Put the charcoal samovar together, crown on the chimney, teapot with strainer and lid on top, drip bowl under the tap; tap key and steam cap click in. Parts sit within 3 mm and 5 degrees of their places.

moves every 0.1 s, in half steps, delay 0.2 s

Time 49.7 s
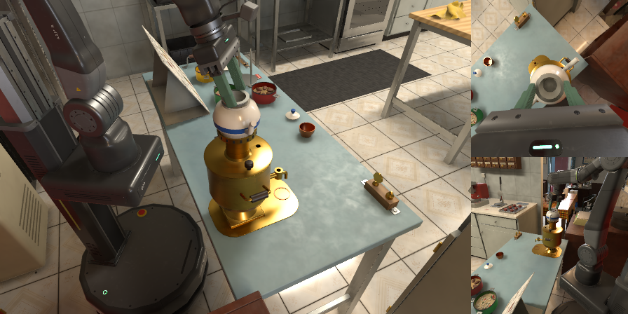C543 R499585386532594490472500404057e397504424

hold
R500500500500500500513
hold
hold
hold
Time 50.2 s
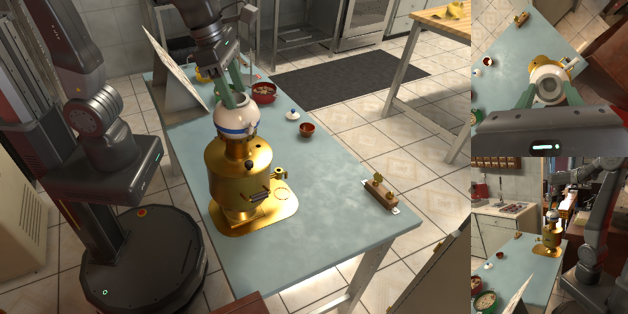C543 R499585386532594490472500404057e398504424

R498496502
R494486502
R492474504
R490466506
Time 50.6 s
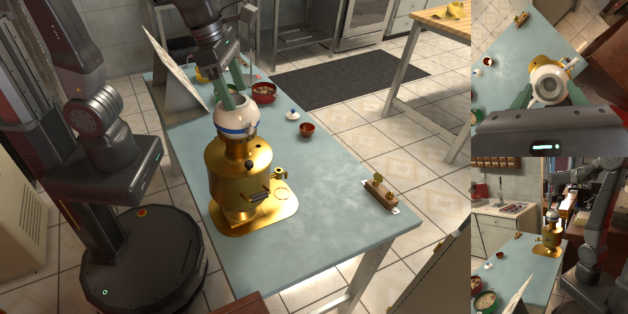C543 R499585386532594490472500404070e398504424

R492466512
R505476532500496500500
R520488555500492500500
R531502579500488500500
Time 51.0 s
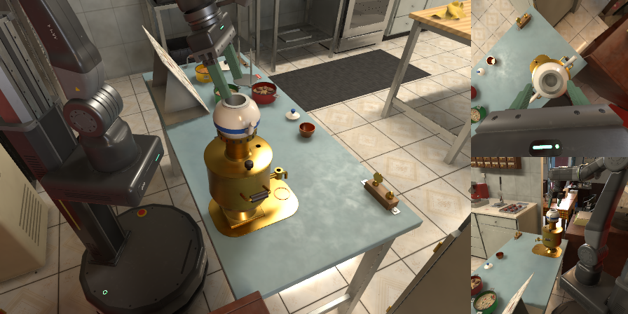C543 R497578389532594490472500404070e394504425

R537516593500484500500
R537532597500482498500
R535548593500480498500
R533562589502480498500
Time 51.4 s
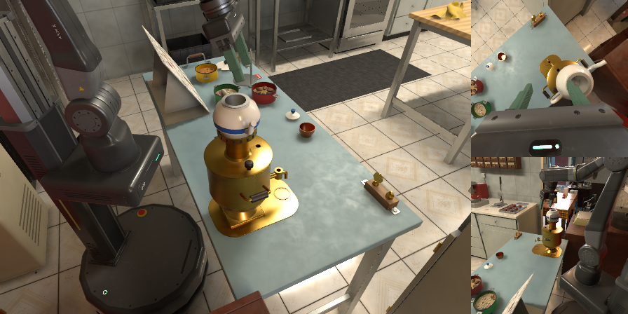C543 R504580406533594493481499402070e395504424

R531572583502480500500
R530578577502480498500
R528582573502480498475
R528582571502480498500
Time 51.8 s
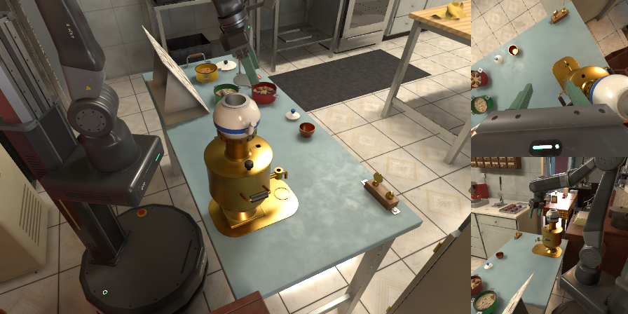C543 R512596427534594499498499400070e407504425

R530580573500480498500
R532578575500480498500
R534576575502482498500
R536572575502482498500
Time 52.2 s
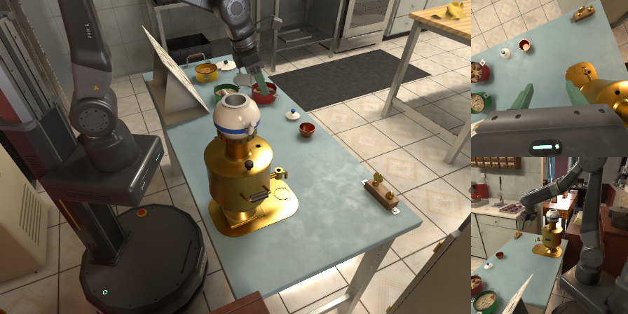C543 R518611441535594503511499401055e418506430

R539570577502482498500
R541568579502482498500
R543566579500482498500
R543564579500482498500
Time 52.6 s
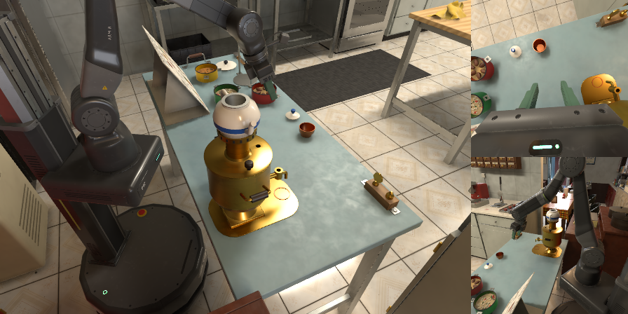C543 R526627459535593508524500403045e435511439

R545562580502484498500
R547560580502484498500
R545560582502486498500
R543560581502486500500
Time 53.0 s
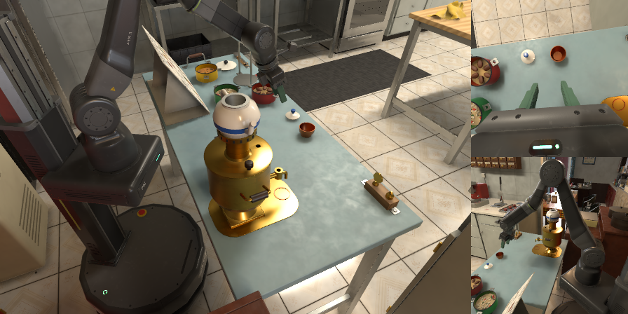C543 R536641476534593513536500407045e450520451

R541560577502488500500
R538560569502490498500
R528556559
R517542539
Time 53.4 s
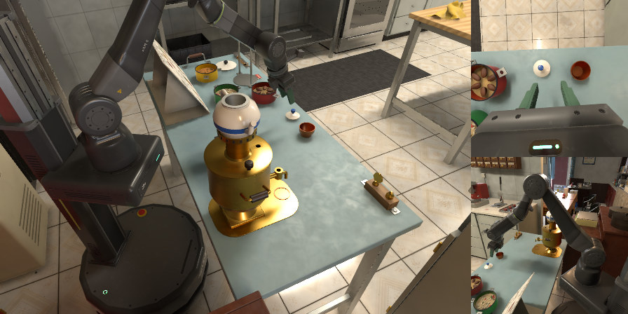C543 R546654494532593516545500411045e462533463

R507528518
R502512504
hold
hold
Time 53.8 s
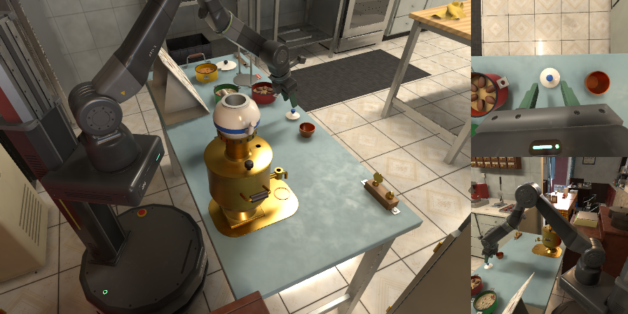C543 R549663502533593517546500411045e468542469

hold
hold
R498496496
hold
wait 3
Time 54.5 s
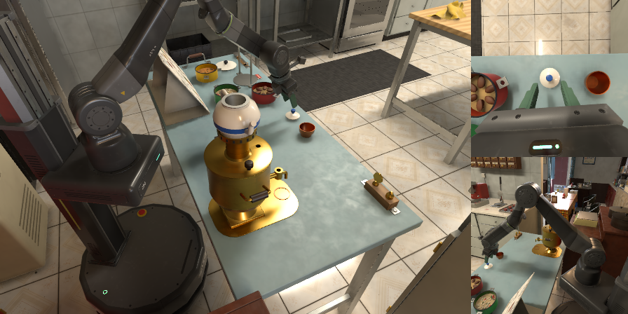C543 R549663501533593518546500411045e468542469

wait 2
R502510500
R506524504
R512536506500502498500
R514540508
R512538506
R510528504
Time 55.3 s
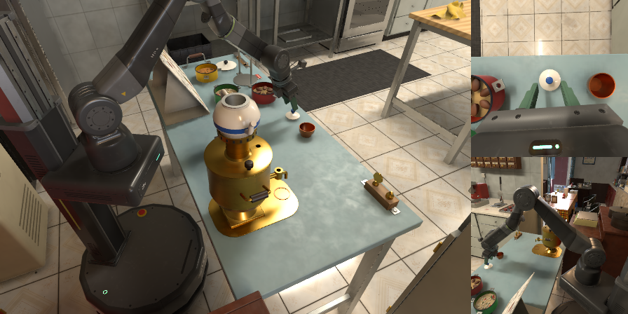C543 R551668502533593517546500411045e471546471

R504514502
hold
hold
R498496498500500500462
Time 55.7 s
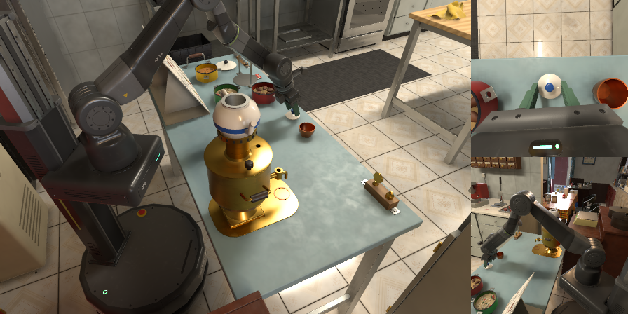C543 R553675504534593517545500411045e474552473

hold
hold
hold
hold
hold
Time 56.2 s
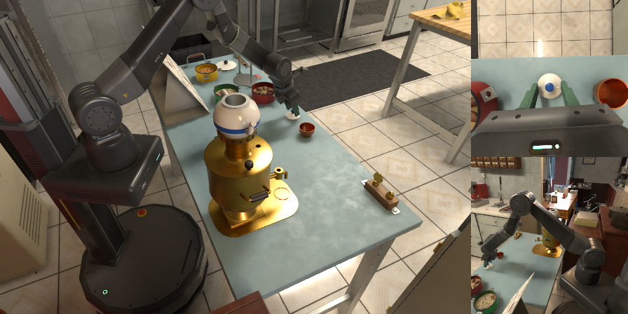C543 R553674504534593517545500411045e474552473

hold
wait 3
R498486498
R498472496
R492456488500502500500
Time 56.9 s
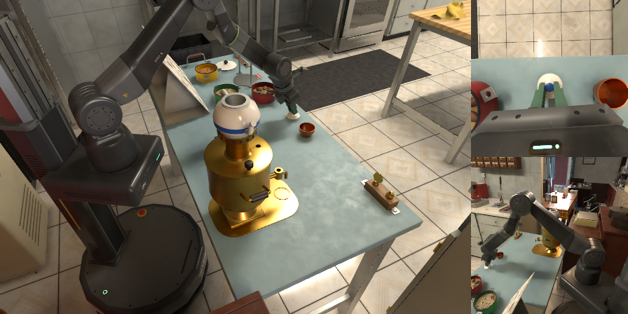C543 R553674504534593517545500411016e474552473

R485442475500504500500
R475424455500508500500
R468412437500512500500
R464408425500514500500
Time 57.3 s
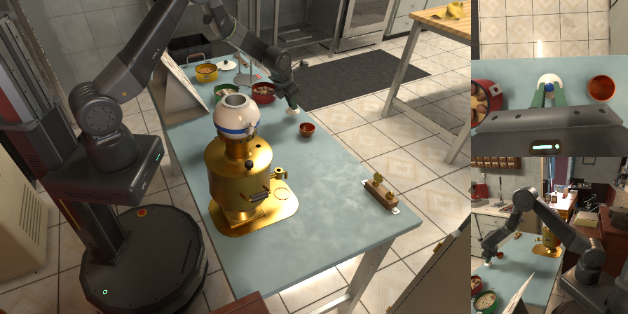C543 R551664500534593516543500410016e468541468

R463410417498516500500
R461412413498516500500
R459414411500518500500
R459416409500518500500
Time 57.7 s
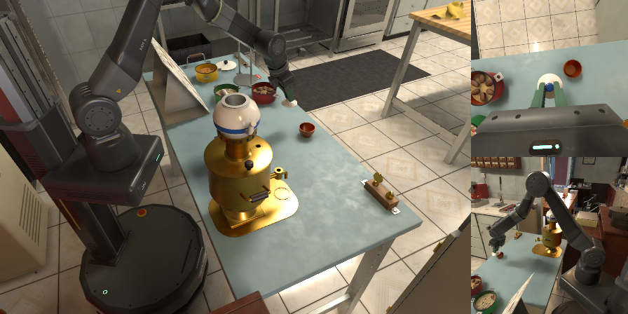C543 R545647486536593513535500406016e459529459

R459418407500518502500
R459418407500518502500
R459416407498518500500
R459416409498518500500
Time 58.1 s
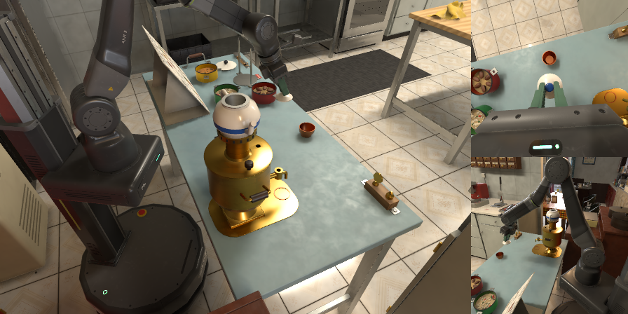C543 R536629466537593509522500402016e444516445

R459418409500518500500
R459418409500518500500
R459418409498518500500
R459418409498518502500
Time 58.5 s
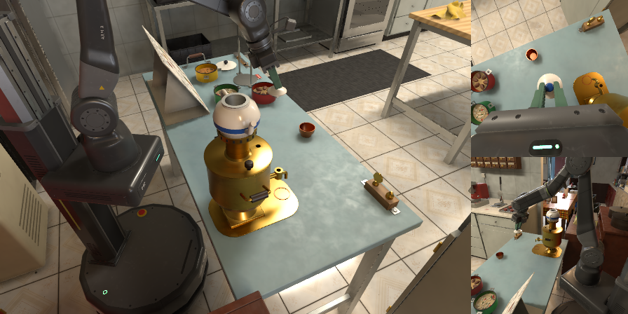C543 R527611446538593504509500400016e427508434

R459418407500520502500
R459418407500520500500
R457418409498518500500
R455422406498518500500
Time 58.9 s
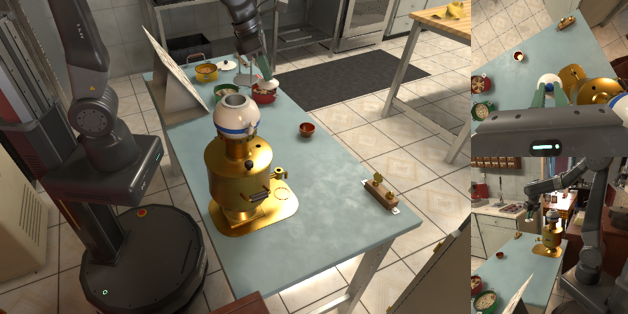C543 R519593426537593499495500400016e411505426

R455428404498520500500
R451444400500518502500
R451462402500516502500
R457488419498514500500
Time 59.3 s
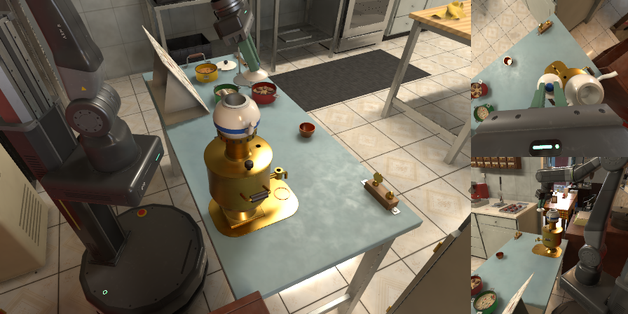C543 R509577406537592493481500402016e397504424

R466508441498510500500
R481518465
R492518486
R500510496
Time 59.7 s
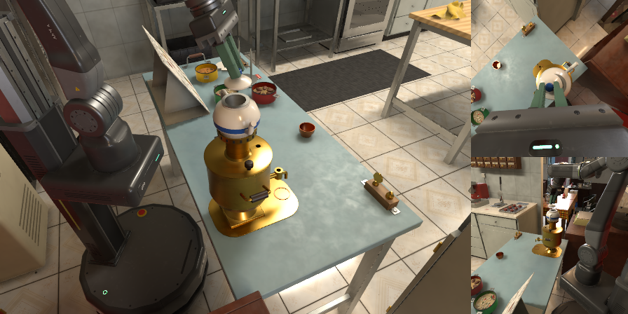C543 R499573388536593490472500404016e392504425

R500504500
hold
hold
hold
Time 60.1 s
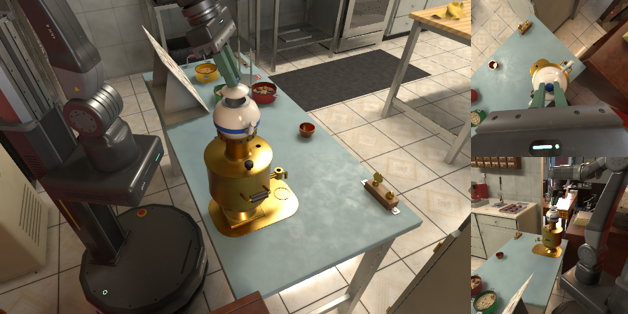C543 R498576386536593489471500404016e392504425

hold
hold
R502500502
hold
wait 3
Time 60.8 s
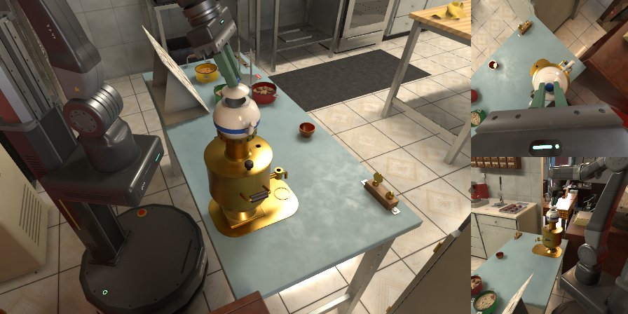C543 R499576387536593489471500404016e393504425

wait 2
R498504500
R498508500
R498512500
R500514500
R500514500
R500514500
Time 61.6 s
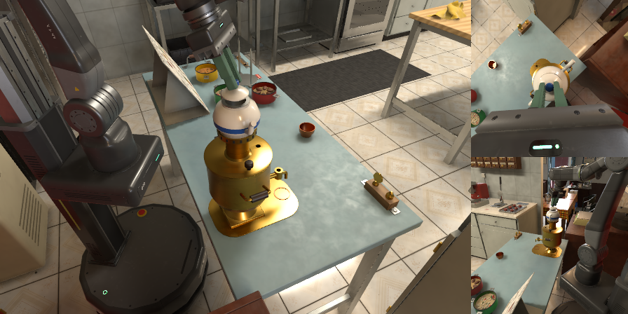C543 R498578387536593489471500404016e393504425

R500512500
R500508500
hold
hold
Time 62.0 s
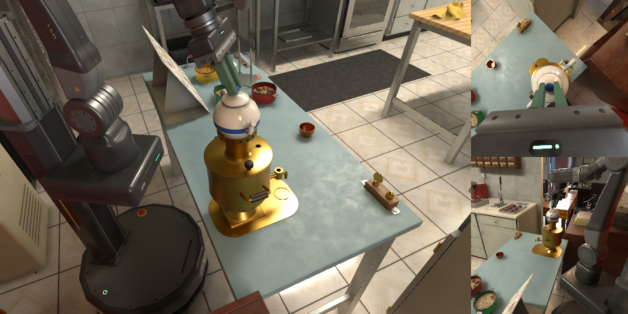C543 R499581387536593489471500404016e394504425

R498502500500500500529
hold
hold
R500502500
hold
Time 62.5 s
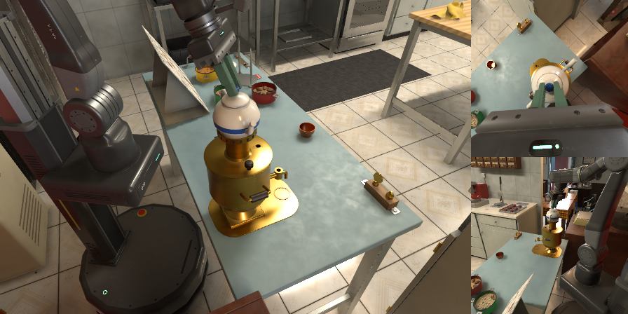C543 R498581387536593489471500404020e393504425

hold
R496492502
R492480504
R488468504
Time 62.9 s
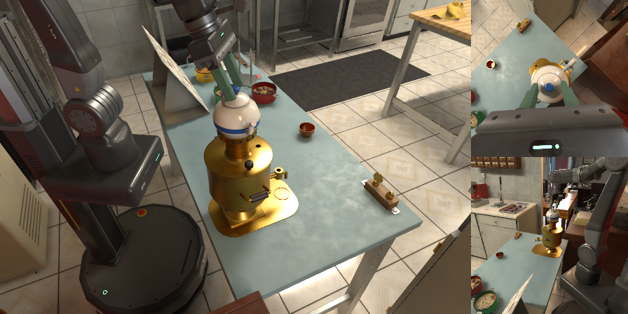C543 R498581387536593489471500404045e394504425

R484460505
R489462518
R501472540500500498500
R518488563498500498500
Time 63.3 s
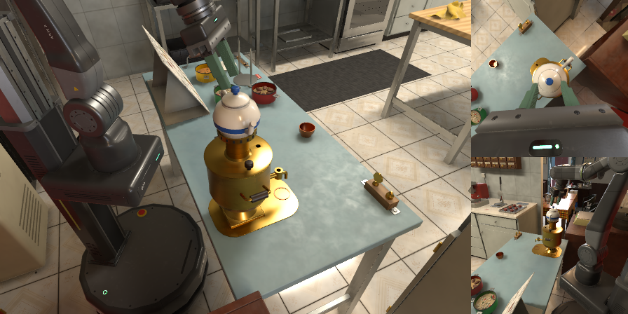C543 R496574388536593489471500404045e390504425

R531504585498498496500
R543530593498496494500
R551560590500496494500
R557582580500496492500
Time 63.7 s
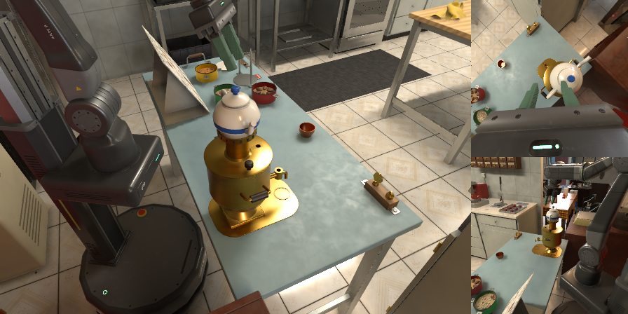C543 R500573403539591488472499404045e387505424

R558594572500496492500
R556598570500498494539
R556598572500502494500
R554598574498504494500
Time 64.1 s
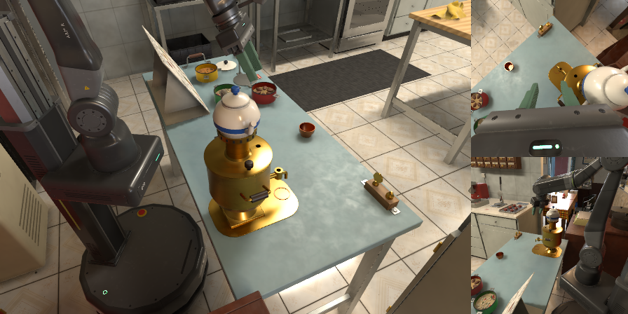C543 R512591420543589488474500403045e399504424

R554596576498504494500
R554594576500504494500
R554594576502506496500
R552592576500506496500
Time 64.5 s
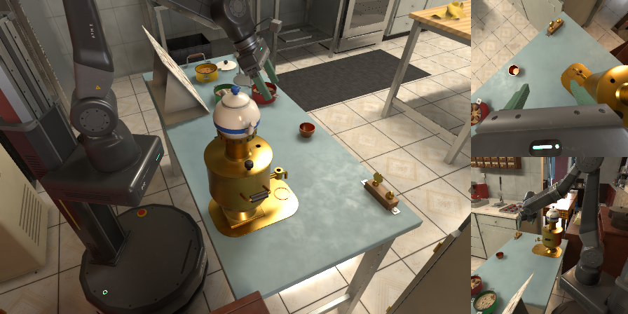C543 R524611436546587485471499404084e421506431

R553592578500506496500
R551592578500506496500
R554592576500508496500
R554592576500508496500
